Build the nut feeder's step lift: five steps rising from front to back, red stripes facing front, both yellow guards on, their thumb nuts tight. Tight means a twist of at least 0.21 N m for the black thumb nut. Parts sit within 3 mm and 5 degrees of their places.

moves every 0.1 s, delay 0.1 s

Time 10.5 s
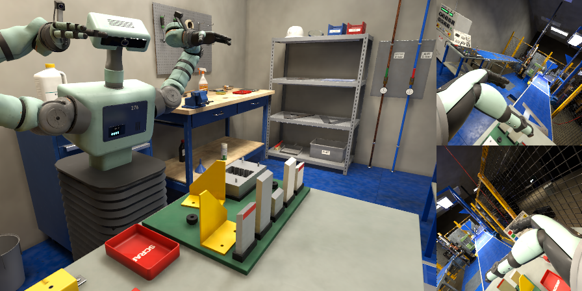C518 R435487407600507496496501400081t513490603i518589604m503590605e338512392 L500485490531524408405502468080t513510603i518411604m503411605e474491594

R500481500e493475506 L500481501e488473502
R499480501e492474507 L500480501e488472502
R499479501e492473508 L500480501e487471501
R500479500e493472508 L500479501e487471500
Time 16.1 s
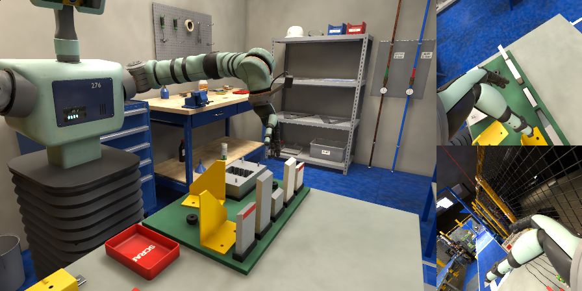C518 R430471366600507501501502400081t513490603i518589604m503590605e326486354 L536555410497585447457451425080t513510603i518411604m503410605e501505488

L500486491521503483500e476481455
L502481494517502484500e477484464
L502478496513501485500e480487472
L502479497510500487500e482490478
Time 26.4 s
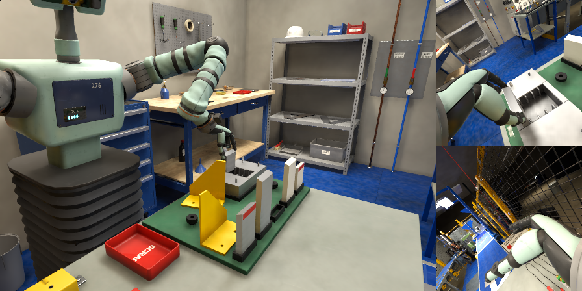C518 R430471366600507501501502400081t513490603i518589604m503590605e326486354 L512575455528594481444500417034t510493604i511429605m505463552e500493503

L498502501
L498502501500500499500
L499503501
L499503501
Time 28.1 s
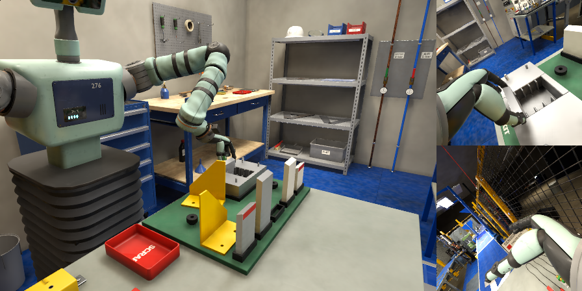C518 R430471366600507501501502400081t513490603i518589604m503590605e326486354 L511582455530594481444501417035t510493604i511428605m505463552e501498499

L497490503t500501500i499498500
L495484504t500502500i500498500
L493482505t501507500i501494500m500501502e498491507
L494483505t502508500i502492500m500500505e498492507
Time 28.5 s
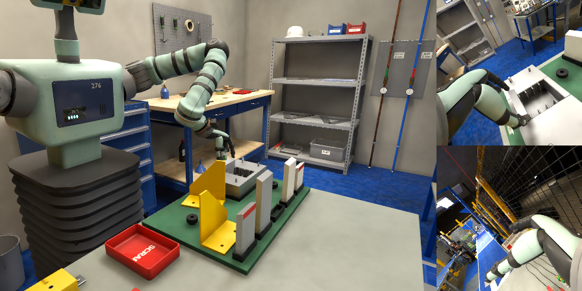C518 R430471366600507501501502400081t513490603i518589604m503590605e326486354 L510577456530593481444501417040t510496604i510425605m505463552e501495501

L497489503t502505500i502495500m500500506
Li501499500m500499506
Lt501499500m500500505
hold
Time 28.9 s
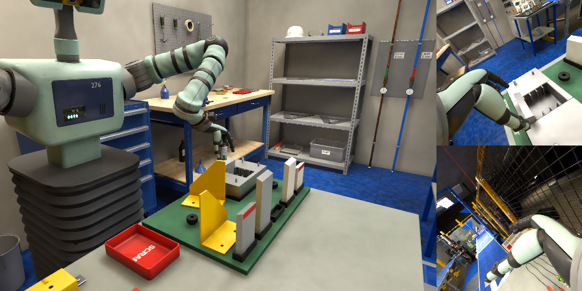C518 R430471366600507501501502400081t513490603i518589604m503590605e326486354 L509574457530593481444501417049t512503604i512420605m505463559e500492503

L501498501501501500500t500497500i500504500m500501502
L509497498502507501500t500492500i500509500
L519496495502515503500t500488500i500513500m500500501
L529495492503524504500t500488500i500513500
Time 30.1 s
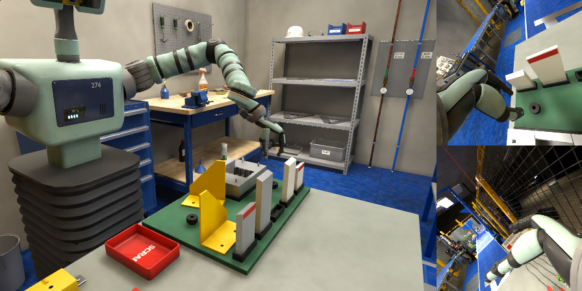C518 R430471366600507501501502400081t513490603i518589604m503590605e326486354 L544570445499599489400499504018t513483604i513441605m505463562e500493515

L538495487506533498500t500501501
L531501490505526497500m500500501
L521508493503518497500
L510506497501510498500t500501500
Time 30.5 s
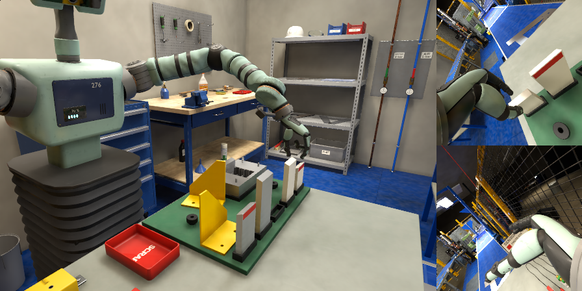C518 R430471366600507501501502400081t513490603i518589604m503590605e326486354 L561569439499600501414499551016t513480605i513441605m505463563e502499510

L503501500
hold
hold
hold
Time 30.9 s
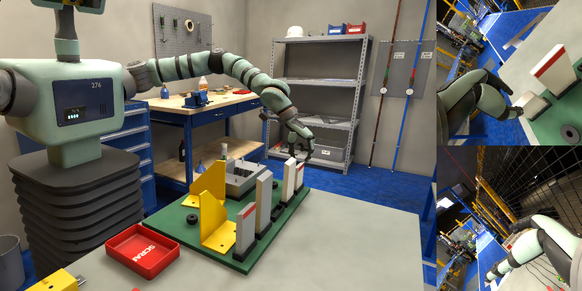C518 R430471367600507501501502400081t513490603i518589604m503590605e326486354 L563571438500600501417500556016t513481605i513440605m505463563e503502508

hold
L498499500
L498499499
hold
hold
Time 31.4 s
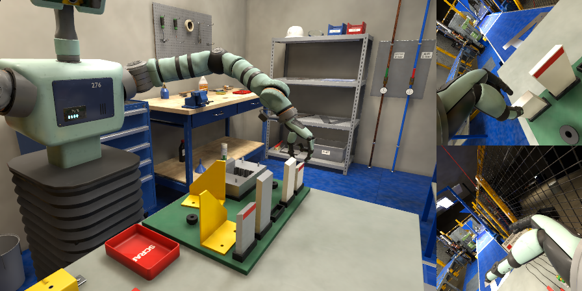C518 R430471366600507501501502400081t513490603i518589604m503590605e326486354 L563571438500600501417500556016t513481605i513440605m505463563e503502508

hold
L499507501
L499515502499501500500
L499517502
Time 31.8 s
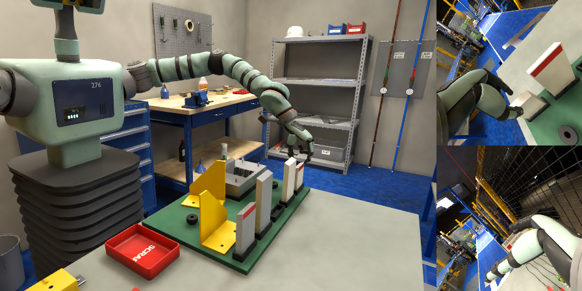C518 R430471366600507501501502400081t513490603i518589604m503590605e326486354 L563574438500600501417500556016t513481605i513440605m505463563e503503508

L500515502
L500508501
hold
hold
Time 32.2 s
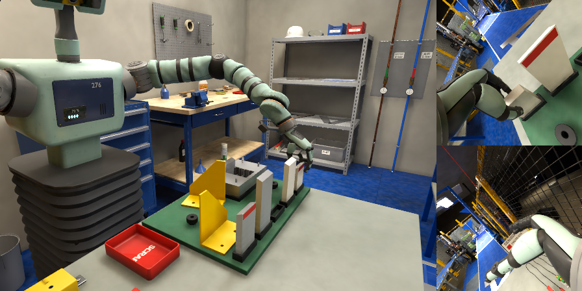C518 R430471366600507501501502400081t513490603i518589604m503590605e326486354 L563579438500600500418500557016t513481605i513440605m505463563e504507507

L498498501
hold
Lt500496500i500501501
Lt500494500i500503501
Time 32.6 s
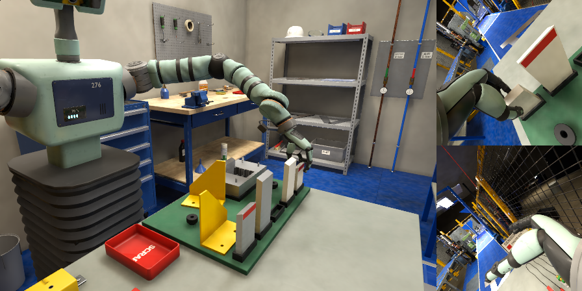C518 R430471366600507501501502400081t513490603i518589604m503590605e326486354 L563579438500600500418500557016t513481605i513440605m505463563e504507507

Li500504500
Lt500495500i500507500
Lt500495500i500507500
Lt500495500i500506500
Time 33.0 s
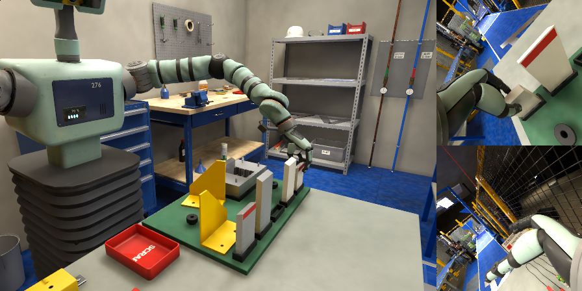C518 R430471366600507501501502400081t513490603i518589604m503590605e326486354 L563579438500600500418500557008t513475605i513445606m505464563e504507507

Lt500495500i501507500
Lt500499499i500503499
Lt500494498i501508497m500500499
Lt501489496i502512495m500500497
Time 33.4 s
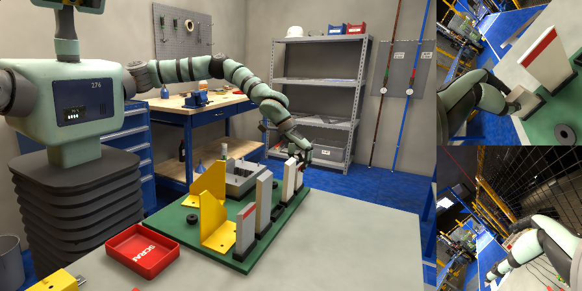C518 R430471366600507501501502400081t513490603i518589604m503590605e326486354 L563579438500600500418500557004t513473605i513449606m505463563e504507507

Lt501485495i502514495
Lm500500497
Lm500500497
L499495501
L499491501m500500497
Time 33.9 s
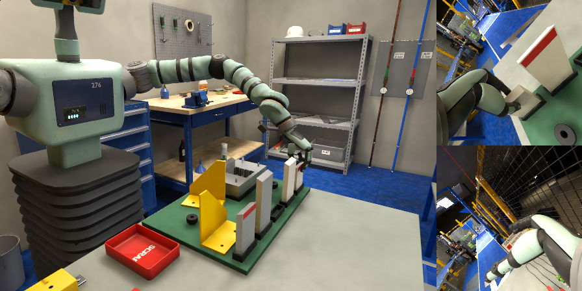C518 R430471366600507501501502400081t513490603i518589604m503590605e326486354 L563579438500600500418500557002t513472604i513451605m505463559e504507507

L498483501500499500500
L496476501500495500500
L491472503500485500500t502486495m500500498
L486473504500475500500
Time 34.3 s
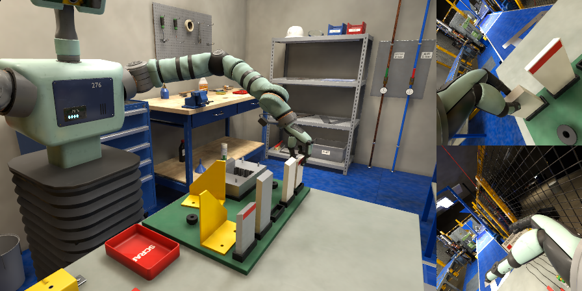C518 R430471366600507501501502400081t513490603i518589604m503590605e326486354 L563573439500600500416500554002t512472604i513451605m505463556e503503508

L483479505500471500500
L482485505500469500500m500500498
L482489505501468501500
L482491505501468501500
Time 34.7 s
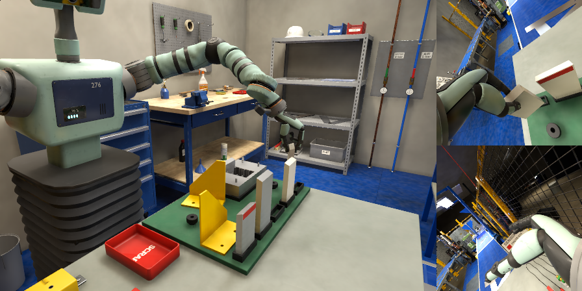C518 R430471366600507501501502400081t513490603i518589604m503590605e326486354 L556564440500600499401500515002t513472604i513450606m505463555e500492506

L482493505501468500500
L482494505501467500500
L482495505501467500500
L481497505501468501500
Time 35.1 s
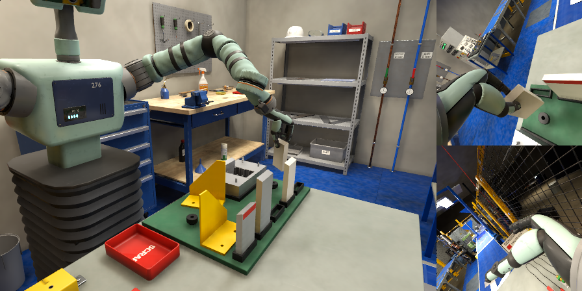C518 R430471366600507501501502400081t513490603i518589604m503590605e326486354 L549561443500600499406500466002t513471604i513450606m505463553e498487498

L481498506501468501500
L482499506501467500500
L482499505501467500500
L482499505500468500500
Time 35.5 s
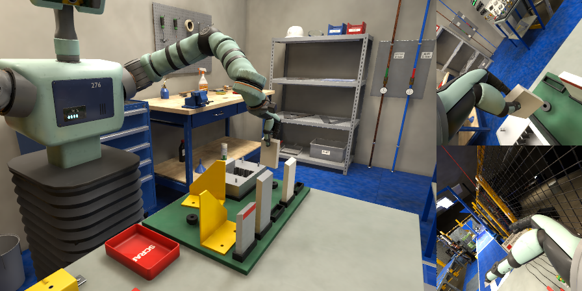C518 R430471366600507501501502400081t513490603i518589604m503590605e326486354 L541561445500600500434500425002t513471604i513450606m505463553e496487490

L482499506500468501500
L482499506501467501500
L482499506501467501500
L482499506500468500500
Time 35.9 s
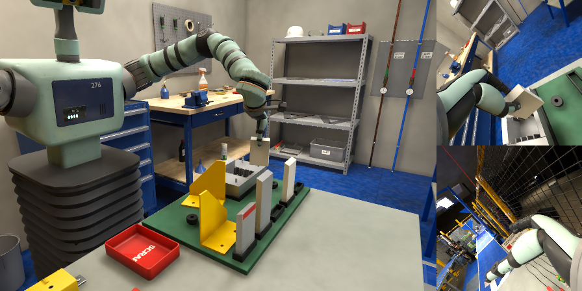C518 R430471366600507501501502400081t513490603i518589604m503590605e326486354 L534561447500600500477500403002t513471604i513450606m505463553e495489484

L482499506500468500500
L482499506500468501500
L482499506500468501500
L482499507500468501500
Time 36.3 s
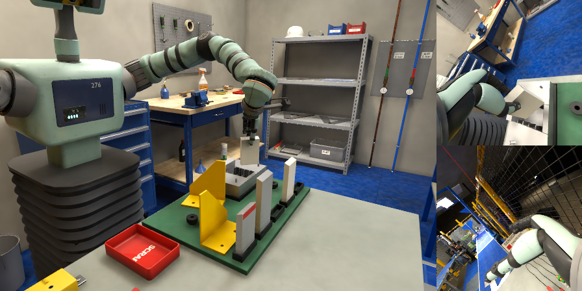C518 R430471366600507501501502400081t513490603i518589604m503590605e326486354 L527561449500600500520500402002t513471604i513450606m505463553e496491484

L482500507500468501500
L483501506500469500500
L485503505500473500500
L487506505500477501500
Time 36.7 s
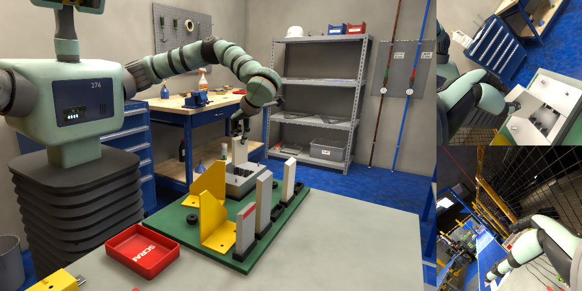C518 R430471366600507501501502400081t513490603i518589604m503590605e326486354 L519561451500600500564500423002t513471604i513450606m505463553e499494492

L492507504499486501500
L496505502499495501500
L498502501
hold
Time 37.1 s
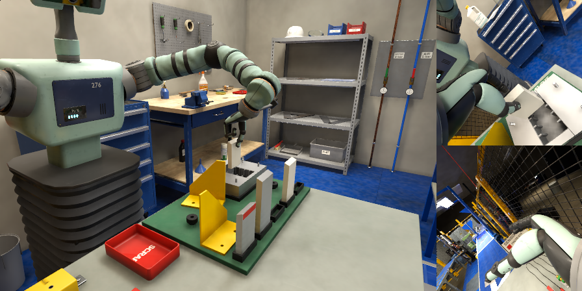C518 R430471366600507501501502400081t513490603i518589604m503590605e326486354 L515564453500600500583500444002t513471604i513450606m505463553e501497497

hold
hold
hold
hold
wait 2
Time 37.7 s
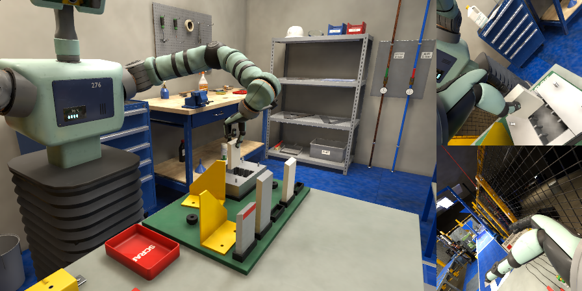C518 R430471366600507501501502400081t513490603i518589604m503590605e326486354 L515565453499600500583501444002t513471604i513450606m505463553e501497497

hold
L499500502
L499502503
L499503503
L498504502
L498504501
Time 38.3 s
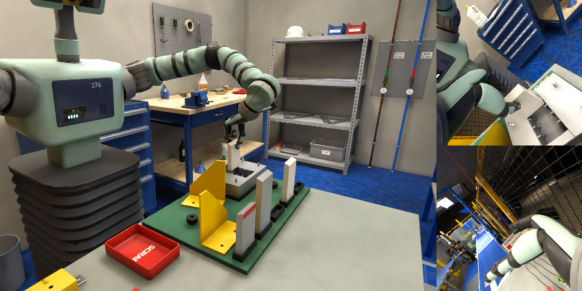C518 R430471366600507501501502400081t513490603i518589604m503590605e326486354 L515566453499600500583501444002t513471604i513450606m505463553e501498498

L499504501
L499504501
L499503501
L499503501
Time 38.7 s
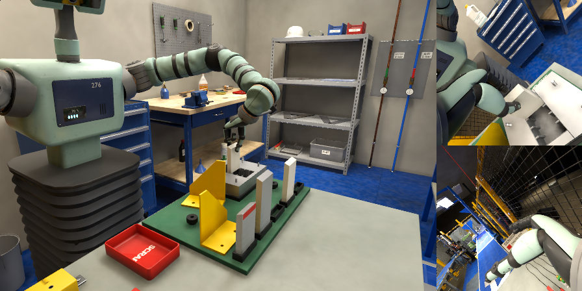C518 R430471366600507501501502400081t513490603i518589604m503590605e326486354 L515569453499600500583501444002t513471604i513450606m505463553e502500498

L500504501
L500504501
L499504501501500500500
L499504500
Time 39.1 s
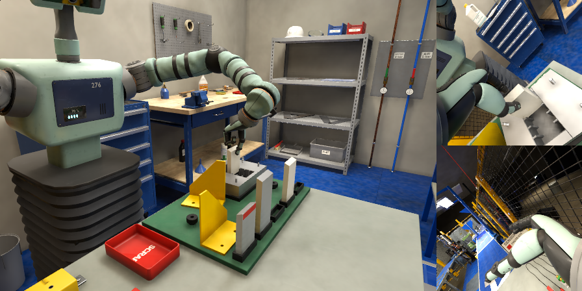C518 R430471366600507501501502400081t513490603i518589604m503590605e326486354 L515571453499600500583501444002t513471604i513450606m505463553e502501497

L500504500
L499504501
L499504501
L499504501
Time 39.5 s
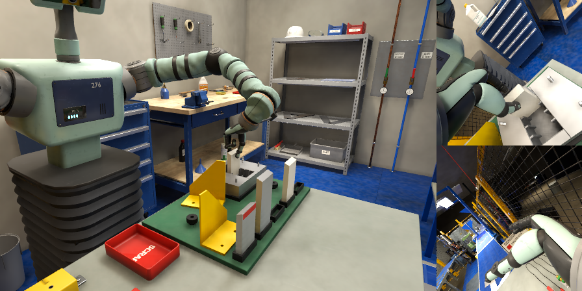C518 R430471366600507501501502400081t513490603i518589604m503590605e326486354 L515574453499600501583501444002t513471604i513450606m505463553e502503496

L499503501
L499503501
L500504501
L500504501
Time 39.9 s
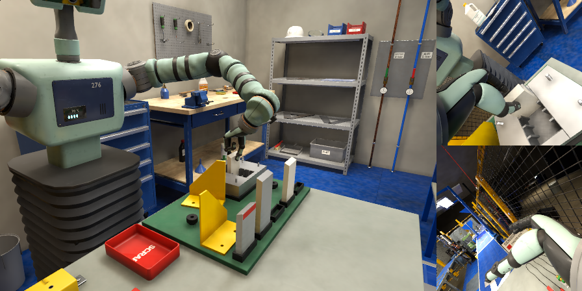C518 R430471366600507501501502400081t513490603i518589604m503590605e326486354 L515576453499600501583501444002t513471604i513450606m505463553e502504496

hold
L499499501500500500500
hold
hold
Lt500493498i501508497
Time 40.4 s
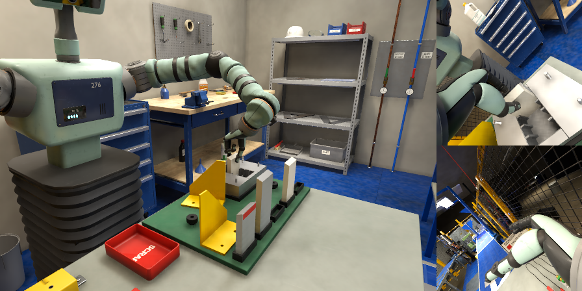C518 R430471366600507501501502400081t513490603i518589604m503590605e326486354 L515577453499600501583502444002t513472604i513450606m505463553e502505495

Lt500499500i500501500
L499498501t500501500i500499500
L499496501t500501500i500498500
L500487500500502500500t500502500i500498500
L500476496500505500500t500502500i499498500
L499469487500514500500t500508500i499492500m500501502
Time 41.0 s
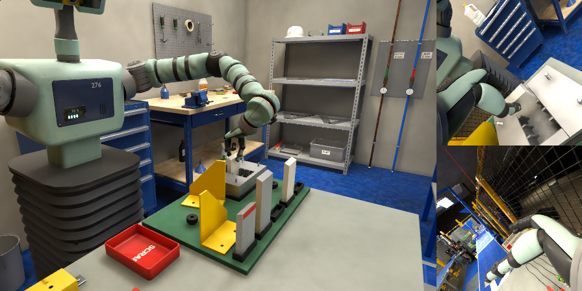C518 R430471366600507501501502400081t513490603i518589604m503590605e326486354 L515575453499600501582502443006t513474605i513448606m505463553e502503495

L499466478500525500500t500506500m500501506
L499469472500531500500t500505500
L500474469500533500500i500498500m500500503
L500477469500534500500m500500502
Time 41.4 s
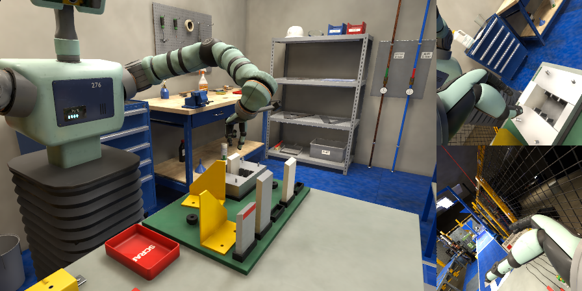C518 R430471366600507501501502400081t513490603i518589604m503590605e326486354 L515562444499600501558501419015t512480605i512440606m505464558e497494483

L500481470500534499500m500500502
L500486470500534499500
L500489470499534500500m500500502
L500493470499534500500
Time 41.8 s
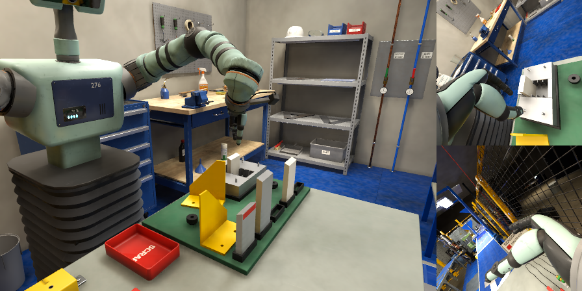C518 R430471366600507501501502400081t513490603i518589604m503590605e326486354 L515554429500600502510502400016t512481605i512440606m505464560e487489468

L500497471499534500500
L501499470499534500500m500499501
L501500470499534500500m500499501
L500500470498534500500
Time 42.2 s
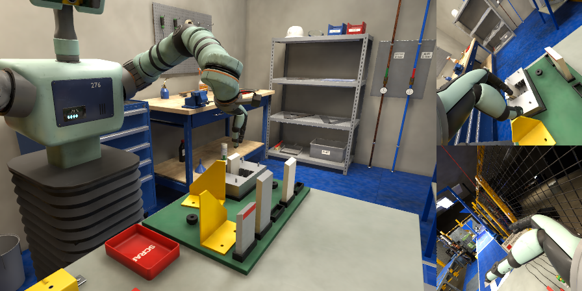C518 R430471366600507501501502400081t513490603i518589604m503590605e326486354 L515552415500600502458501409016t512481605i512440606m505464561e480488460

L500499470498534500500
L501499470499534500500
L501499470499534500500
L500500470498534500500
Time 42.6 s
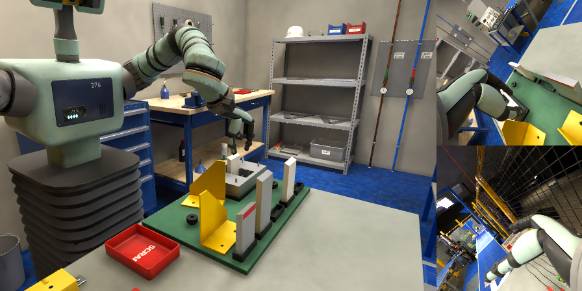C518 R430471366600507501501502400081t513490603i518589604m503590605e326486354 L516552403500600502422501437016t512481605i512440606m505464562e477488457

L500500470498535500500
L501500470498535501500
L501499470498534501500
L501500470498534501500
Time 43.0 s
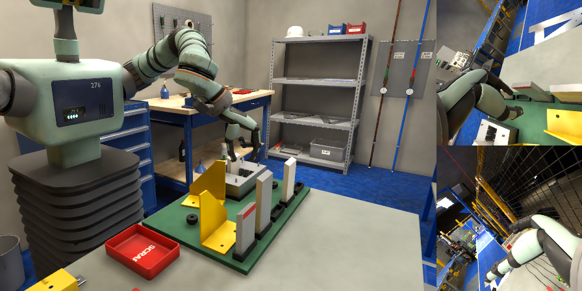C518 R430471366600507501501502400081t513490603i518589604m503590605e326486354 L516552387500600502400500492016t512481605i512440606m505464562e478490457

L501504470498534501500
L501514472498531500500
L501525476498527500500
L501529486498518501500
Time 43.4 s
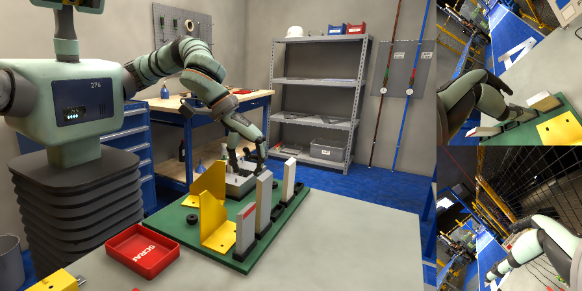C518 R430471366600507501501502400081t513490603i518589604m503590605e326486354 L516555373500600502409499541016t512481605i512440606m505464562e479498455

L500526495498508501500
L500515500
hold
hold
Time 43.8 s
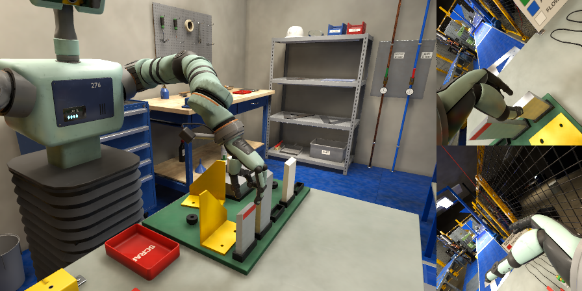C518 R430471366600507501501502400081t513490603i518589604m503590605e326486354 L516565369500600501417499556016t512481605i512440606m505464562e480506454

hold
L499507502
L500516502
L500518502
